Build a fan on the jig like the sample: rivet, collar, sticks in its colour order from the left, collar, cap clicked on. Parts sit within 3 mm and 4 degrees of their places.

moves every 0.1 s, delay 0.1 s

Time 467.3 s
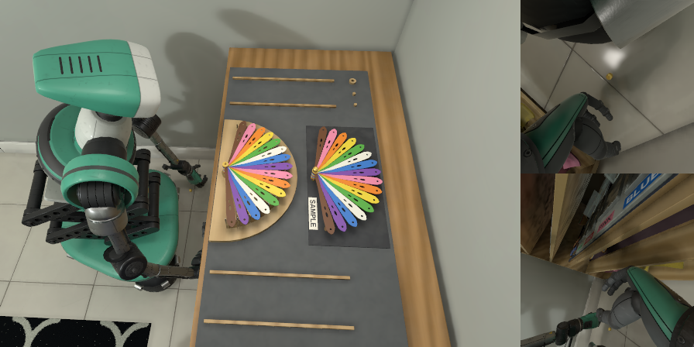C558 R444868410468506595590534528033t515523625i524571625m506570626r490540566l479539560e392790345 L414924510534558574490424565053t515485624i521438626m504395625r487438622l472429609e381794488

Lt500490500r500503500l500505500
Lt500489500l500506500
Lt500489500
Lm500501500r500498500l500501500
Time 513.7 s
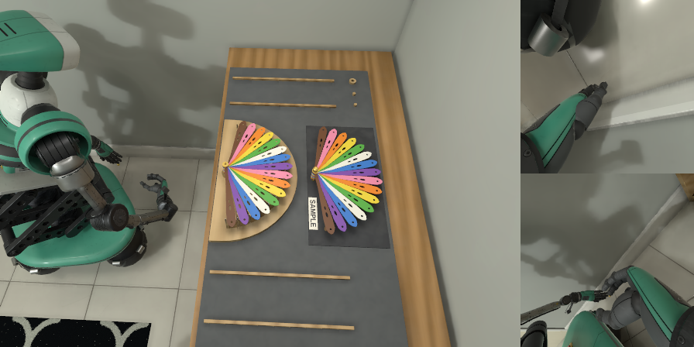C558 R369863462410506542542534584033t515523625i524571625m506570626r490540566l479539560e370788382 L287915551500553585469420551029t555396574i527357597m504347602r482355597l460378585e268793491

L500506517501499503500
L500504510501499502500
L500502504
L500503501500500501500
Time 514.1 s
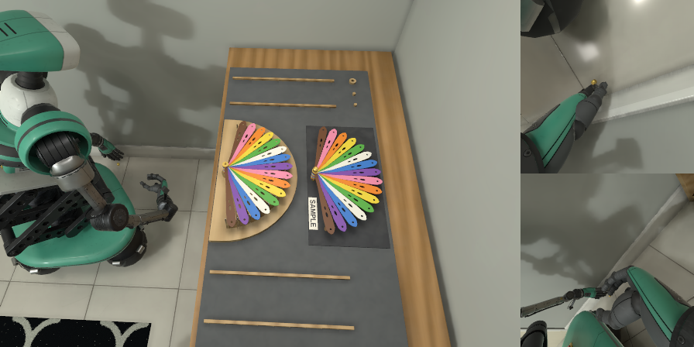C558 R369863462410506542542534584033t515523625i524571625m506570626r490540566l479539560e370788382 L287917556498552586471418549029t555396574i527357597m504347602r482355597l460378585e274794497

L500505500
L502507500500500501500
L503509499
L503508498501500501500
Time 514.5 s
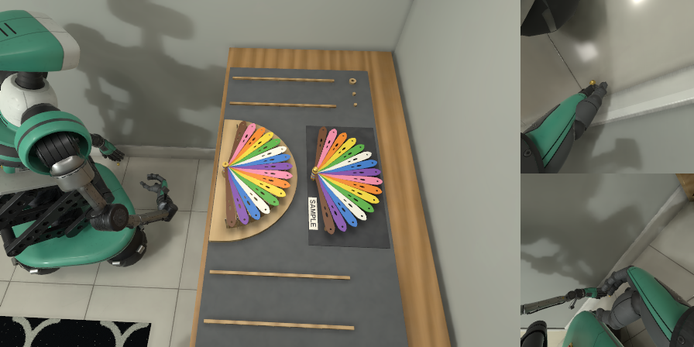C558 R369863462410506542542534584033t515523625i524571625m506570626r490540566l479539560e370788382 L287920555497552585472417549029t555396574i527357597m504347602r482355597l460378585e279794502

L502506498500500501500
L499502500500500501500e519497522
L497500502e511498513
L498500499e502500502
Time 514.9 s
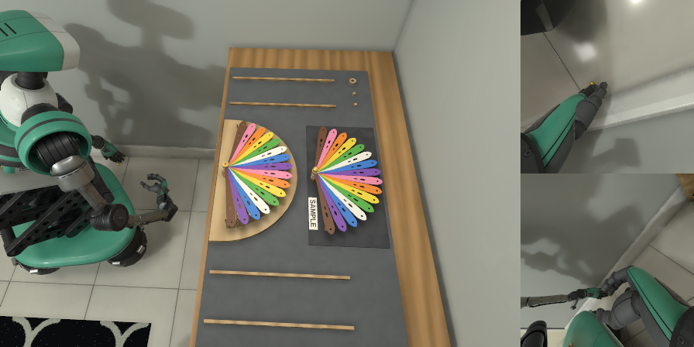C558 R369863462410506542542534584033t515523625i524571625m506570626r490540566l479539560e370788382 L287921556496551586473417548029t555396574i527357597m504347602r482355597l460378585e286793511

L500501494499500499500e494501495
L501502490498500497500e490502491
L501502488498500496500e487502490
L501502486498500496500e487502490
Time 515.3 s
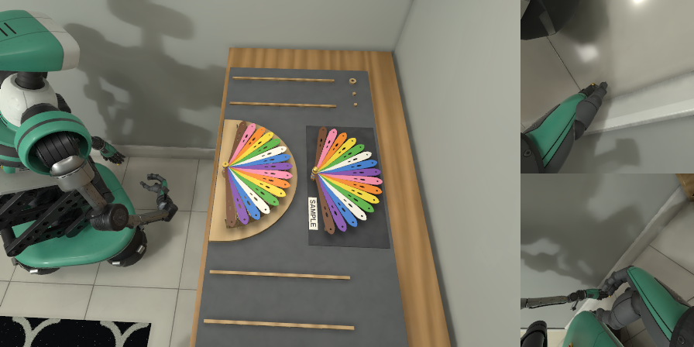C558 R369863462410506542542534584033t515523625i524571625m506570626r490540566l479539560e370788382 L287922552498553585471418550029t555396574i527357597m504347602r482355597l460378585e283794508

L502502486498501496500e489501492
L502502486498501497500e492500495
L501502486498501497500e494500496
L502502486498500497500e495500497
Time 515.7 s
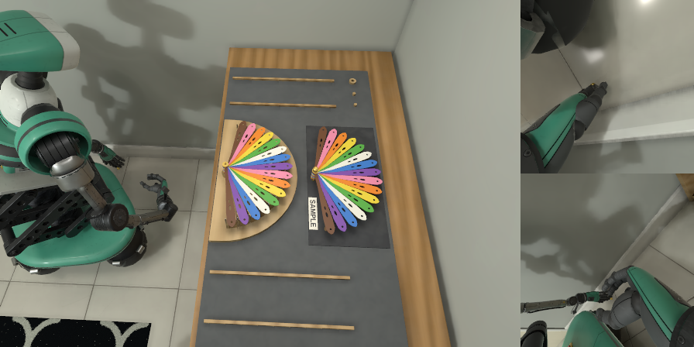C558 R369863462410506542542534584033t515523625i524571625m506570626r490540566l479539560e370788382 L288923546501555583467421552029t555396574i527357597m504347602r482355597l460378585e279794505

L501502486498500496500e496500497
L501502486498500497500
L501502487497500497500
L502502488498501497500
